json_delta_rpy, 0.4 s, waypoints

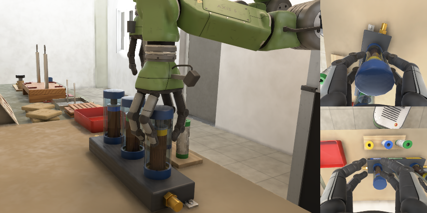R 488 -101 230, 0 0 -100, -34 94 0, 31, tips 18 -24 147, 18 23 147, -18 23 147, -18 -23 147. L 500 170 124, -1 0 -100, 85 52 0, 38, tips 20 28 145, 18 -26 146, -18 -23 145, -18 26 145. Base. Camera 617 707 300, -21 -95 -21, -98 21 3

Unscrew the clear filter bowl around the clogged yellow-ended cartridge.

{"right": {"position": {"x": 0.0, "y": 0.5, "z": 0.0}, "thumb": {"thumb_x": 0.0, "thumb_y": -0.1, "thumb_z": 0.0}, "index": {"index_x": 0.0, "index_y": 0.3, "index_z": 0.2}, "middle": {"middle_x": 0.0, "middle_y": 0.3, "middle_z": 0.3}, "ring": {"ring_x": 0.0, "ring_y": -0.3, "ring_z": 0.3}}, "left": {"position": {"x": 1.3, "y": 2.6, "z": 1.6}, "rotation": {"roll": 0.3, "pitch": -0.3, "yaw": 49.1}, "grip": 0.19, "thumb": {"thumb_x": -1.4, "thumb_y": -40.9, "thumb_z": -21.3}, "index": {"index_x": 0.0, "index_y": 54.1, "index_z": -38.0}, "middle": {"middle_x": 0.0, "middle_y": 52.0, "middle_z": -36.8}, "ring": {"ring_x": 0.0, "ring_y": -52.1, "ring_z": -34.4}}, "base": {"forward": 0.1, "left": 0.1, "turn_left": 0.0}}
